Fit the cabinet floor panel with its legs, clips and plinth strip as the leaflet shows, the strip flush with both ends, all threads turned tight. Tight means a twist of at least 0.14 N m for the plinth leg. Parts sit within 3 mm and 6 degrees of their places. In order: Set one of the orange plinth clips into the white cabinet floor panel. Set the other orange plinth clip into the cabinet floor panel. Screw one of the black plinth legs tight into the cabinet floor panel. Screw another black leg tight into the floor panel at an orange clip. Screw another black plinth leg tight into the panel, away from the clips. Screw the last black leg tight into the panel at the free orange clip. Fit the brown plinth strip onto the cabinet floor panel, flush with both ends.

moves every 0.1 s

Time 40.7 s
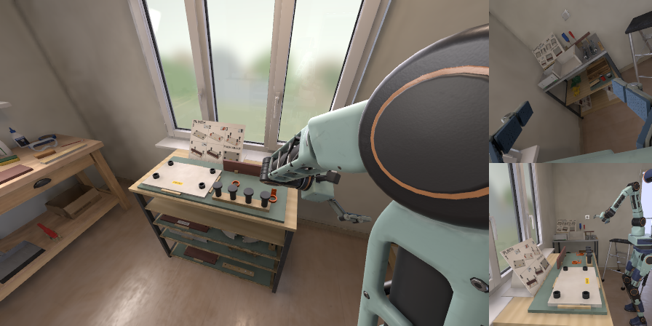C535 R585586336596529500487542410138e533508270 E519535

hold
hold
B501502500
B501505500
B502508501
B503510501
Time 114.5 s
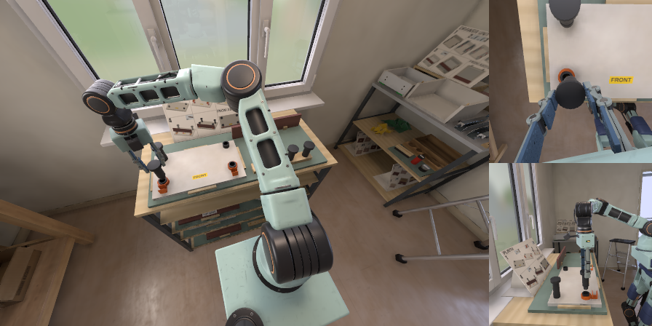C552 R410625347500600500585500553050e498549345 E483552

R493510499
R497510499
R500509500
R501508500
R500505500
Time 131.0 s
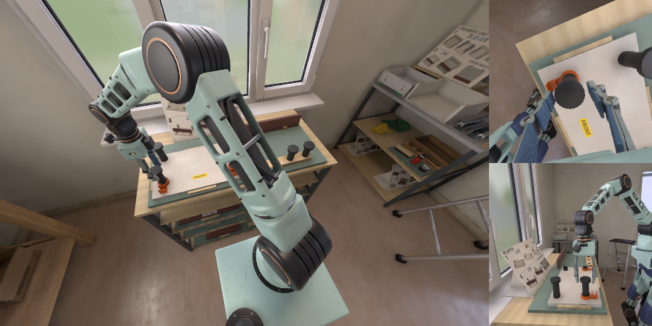C552 R408634347499600500471499596064e480524314 E483552

R500500500500446500500
R500500499500446500500e508506514
R499500499500446500500
R500500500500446500500
R500500500500446500500
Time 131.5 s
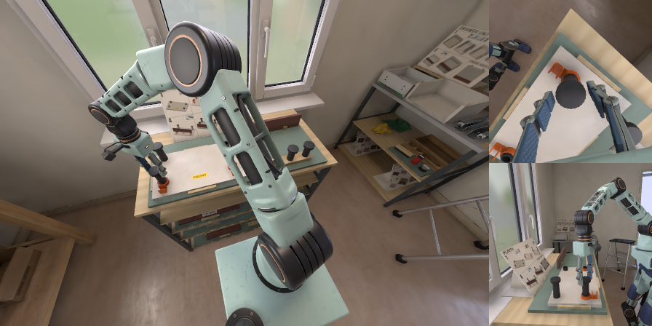C552 R408633347499600501403499523064e484526320 E483552

R500500500500446500500e508508515
R500500500500446500500
R500501500500446499500
R499500500500446499500e506511514
R500500500500446500500
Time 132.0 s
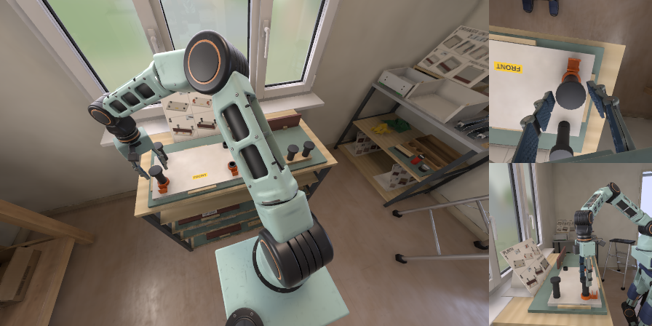C552 R408633347499600500430500428064e488531328 E483552

R500500500500446500500
R500500499500446500500
R499500500500446500500e507513514
R500501500500445500500
R500501500500446500500
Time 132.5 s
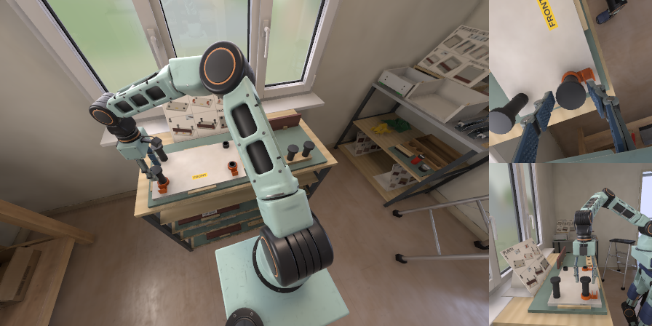C552 R408633347499600500526501404064e492537335 E483552

R500500500500446499500e504513511
R500500500500445499500
R500500500500446500500
R500500499500446500500e505513510
R500500499500446500500
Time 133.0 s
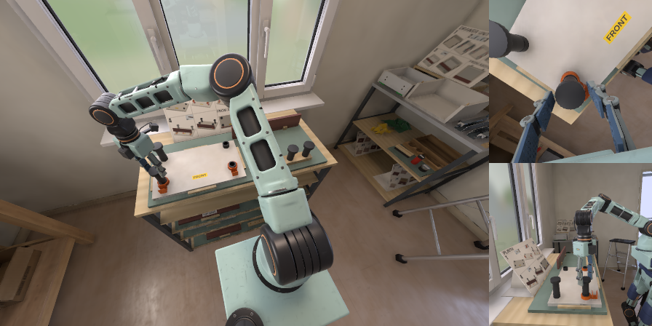C552 R408633347499600500596501473064e494544341 E483552

R500501500500446500500
R499500500500445500500e502515509
R499500500501449500476
R500500501501467500500
R500500500500491500500
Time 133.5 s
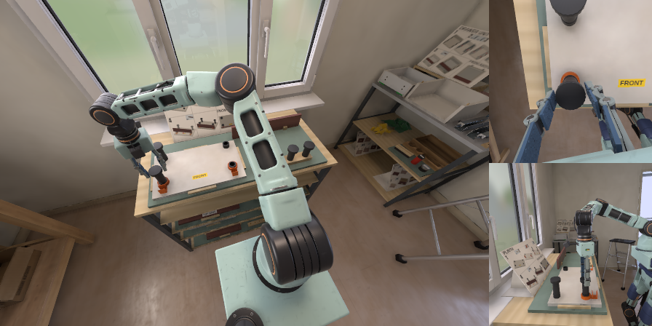C552 R408633347499600501586501552051e496550344 E483552

R500500499500521500500
R500501500500544500500e498492495
R500501500500553500500
R500501500499554500500
R500501500500555501500e498488492
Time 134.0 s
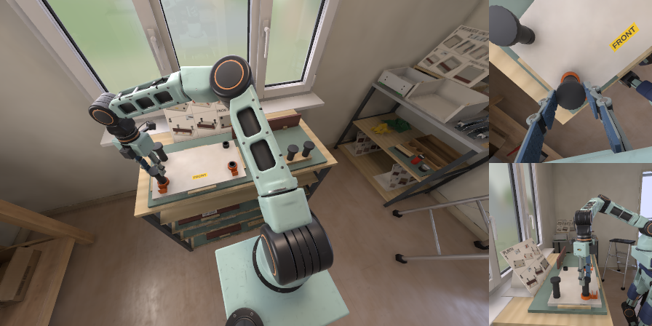C552 R408633347499600500595501470050e494545341 E483552

R500501500500555501500
R500501500500554501500
R500501500500555501500e497486490
R500501500500554500500
R500501500501554500500e495488489
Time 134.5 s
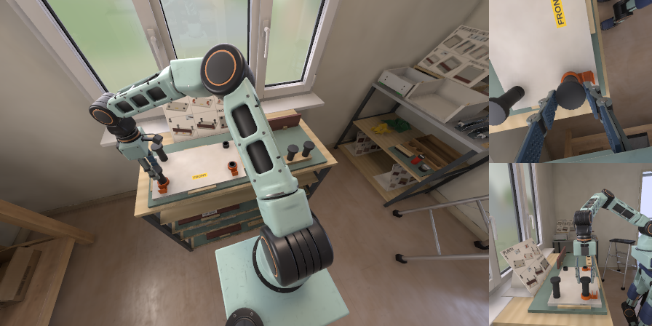C552 R408634347499600500522500402050e492538336 E483552

R500501500501554500500
R500501500501555500500
R500501501501555500500
R500501501500555500500e494490488
R500501501500556500500
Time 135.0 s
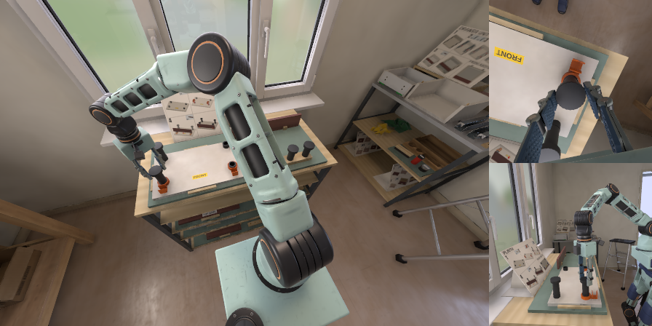C552 R408634347499600500429499430051e489532330 E483552

R500500501501554500500
R501500501501534500500e497495493
R501500501501515500500
hold
R501500502500504500500
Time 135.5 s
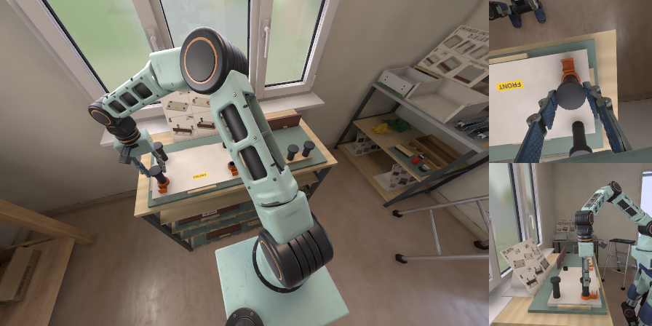C552 R408634347499600501408499461050e488530326 E483552

R501500502500504500518
hold
R500500501
hold
R499499499
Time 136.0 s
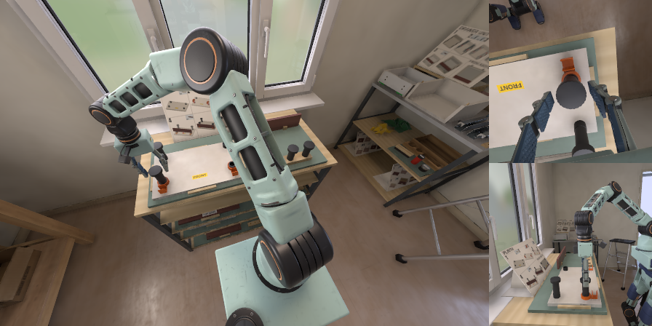C552 R408634347499600501407499464068e487530326 E483552

R500494500500499500500
R501487500500496500500
R505476501501493501500
R511469503502490502503
R527474506504487505500
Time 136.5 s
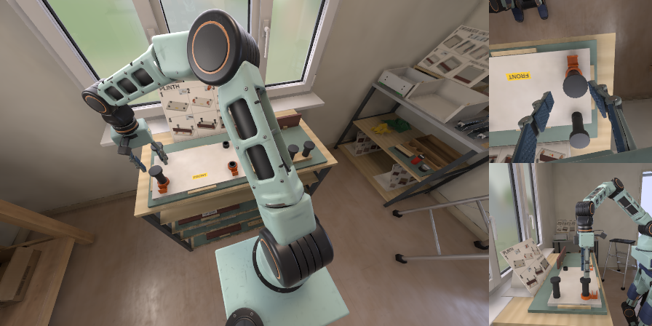C552 R412622348496600503412498452071e492524324 E483552

R542486510506486506500
R550494512508486506500e550471481
R551499512509486506500e548474477
R551502512510486504500e541477472
R551502512511486503500e535480468
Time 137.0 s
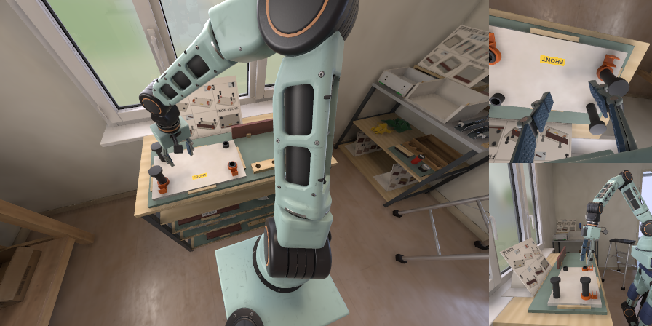C552 R439620355482597518429500430071e518509311 E483552

R551501512511487501500e529482466
R552501513511487499500e523485465
R553502513511487496500e518488467
R552502513510487495500
R552501513509488493500
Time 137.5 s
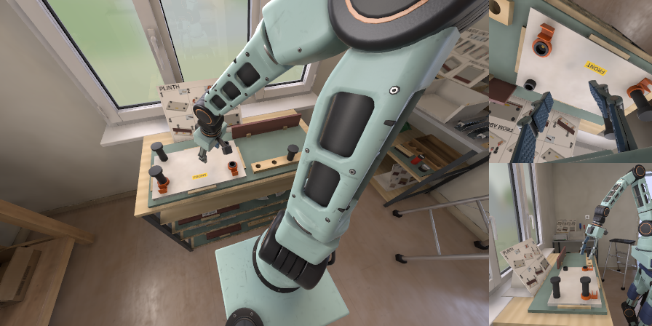C552 R467621362479592533449519416071e530501293 E483552

R553501513508488491500
R551501512506488490500
R553501512504488489500e518500492
R553501512501488488500
R553501512499488488500
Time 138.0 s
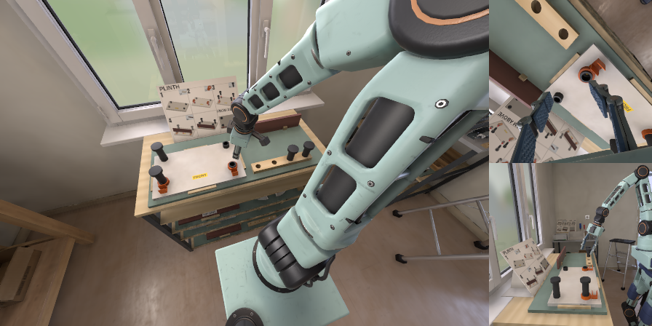C552 R496622369489592537475533409071e539501286 E483552

R552501512497487488500
R553501512496487488500
R552502512494487490500
R551502512492487491500
R551501512490487492500
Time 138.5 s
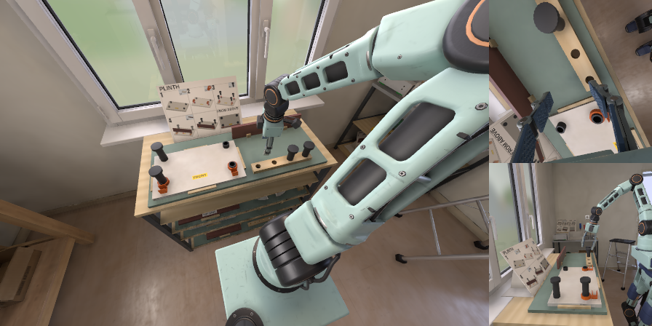C552 R525623375499597524505524403071e559508291 E483552

R550501511489486493500
R550501512489486496500e535527515
R549502512490486498500e533529515
R546506511491487499500e527528515
R539509509492488499500e520525515
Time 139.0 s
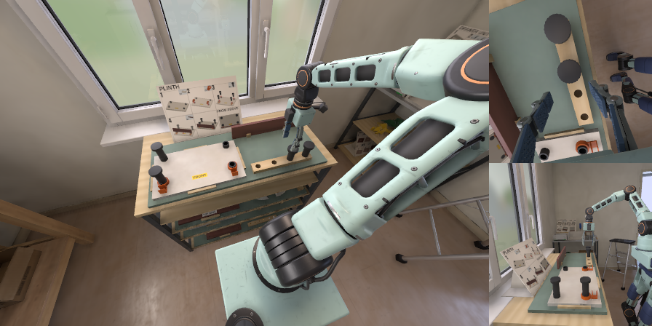C552 R552625381500600505531505405071e578523299 E483552

R524511506495491499500
R510512502497495500500
R503507500
hold
R499500501501500499500
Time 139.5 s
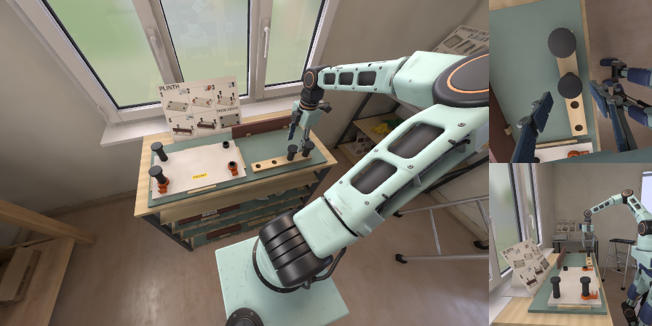C552 R557628382499600500538501407071e583529303 E483552

hold
R499501500500500500495
R500504500
R501509500
R500516500
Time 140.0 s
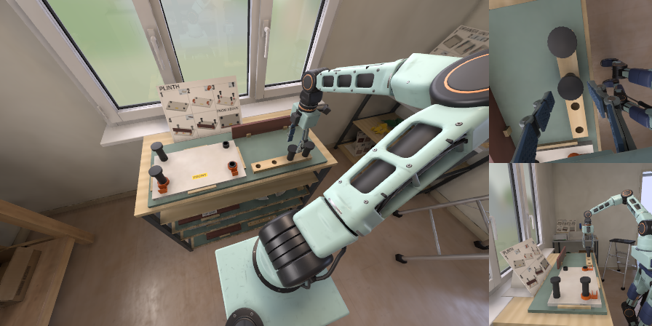C552 R557631382500600501538501408066e583530303 E483552

R500520500
R500517500501501500500
R501512500
R500506500
hold
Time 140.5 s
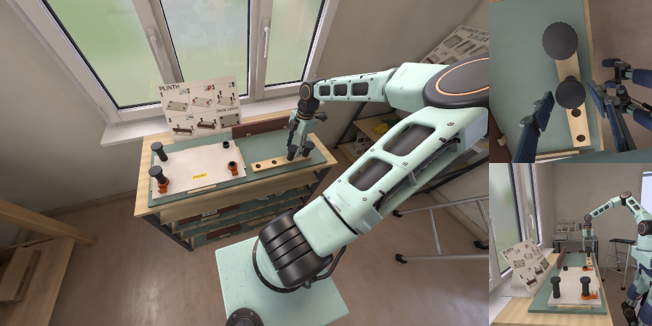C552 R557638382500600501537501407066e584532305 E483552

hold
R500499500500500500474
hold
hold
hold
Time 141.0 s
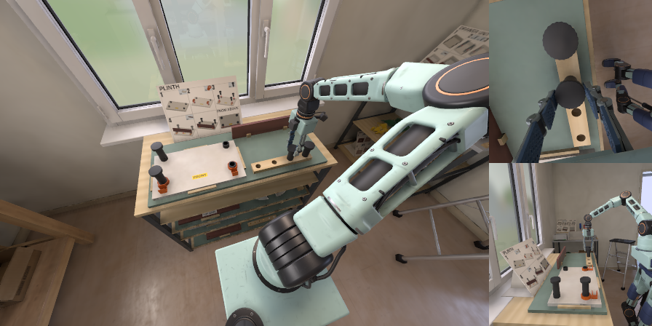C552 R557638382500600501537501407050e584532305 E483552

hold
hold
hold
hold
R500495500500498500500
R499487500500495500500
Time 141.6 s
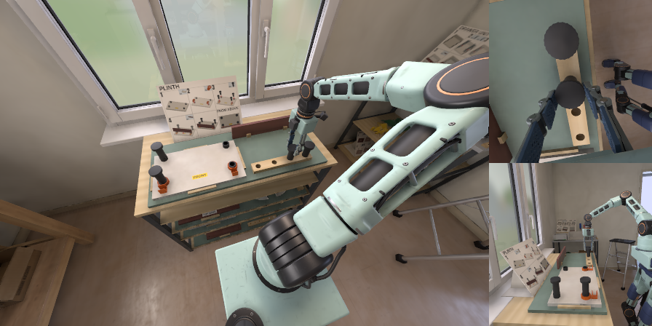C552 R557636382500600501540501408050e584532305 E483552

R495476501500491500500e499496495
R488470504500487500500e497495497
R474474507500485500500e492496507
R460482511499483500500
R453490513499482499500
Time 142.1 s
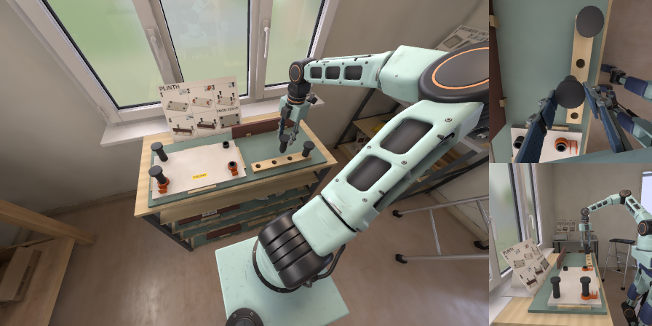C552 R543624386500600501563501422050e580530307 E483552

R452494513500482500500
R452496513501483501500
R452496513501483501500
R451497513500482500500e481510528
R451496513500482500500e479512529
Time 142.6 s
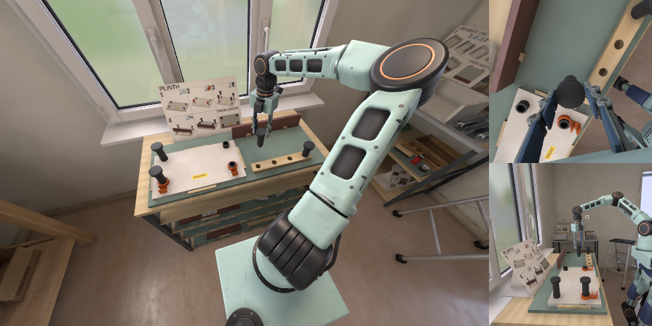C552 R516622393500600500586500448050e570533323 E483552

R452496513500482500500
R452495513501482500500
R451496513501482501500
R453497512501483501500
R456501512500484500500
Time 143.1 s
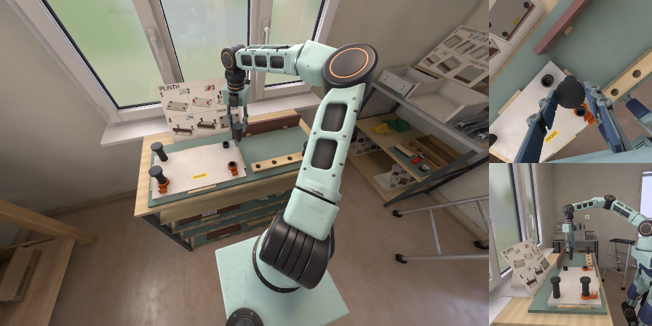C552 R489620400500600500598500480050e553539337 E483552

R462505510500486500500e474516520
R476509506501490501500
R490509503501494501500
R498505501501497501500
R499502500
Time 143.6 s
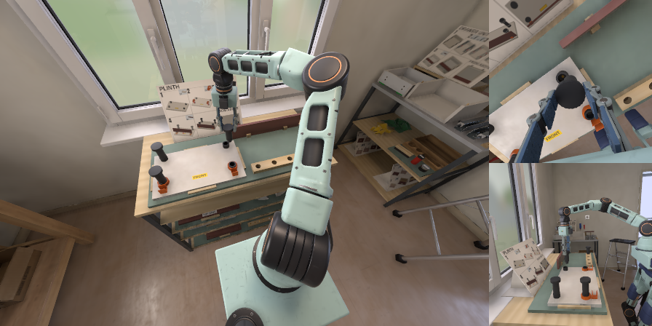C552 R480624403499600501600501494050e546545343 E483552

R500500500500500500500
hold
R499500500
R495502501
R490503503
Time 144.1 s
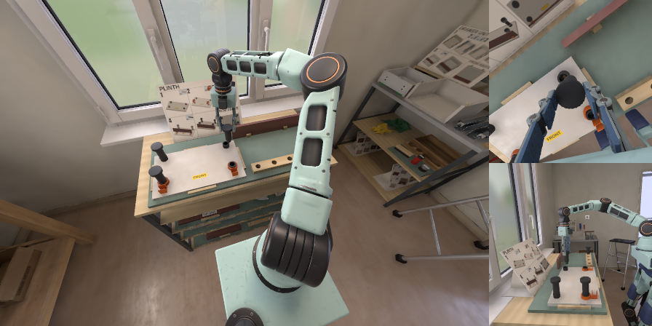C552 R479624403499600501600501494050e545545344 E483552

R488506504500501500500
R489509503
R494510502
R498510500
R500509500
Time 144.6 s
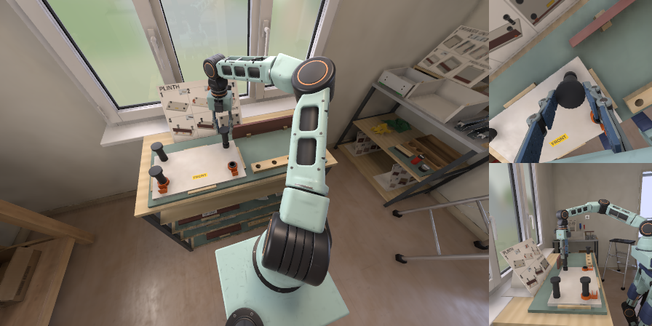C552 R475629404499600501600501493050e541548346 E483552

R500508500
R500505500
hold
hold
R500501500500523500500
R501501500500546500500e496492497
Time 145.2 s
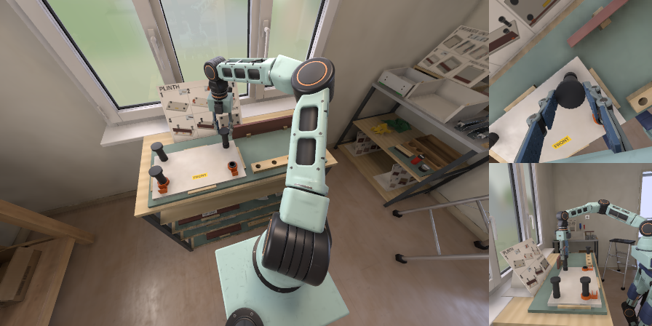C552 R475631404499600501598501480050e541547346 E483552

R501502500500555500500
R501502500500555500500
R501502500500556501500e493489495
R501501500500555501500
R502501499500555500500
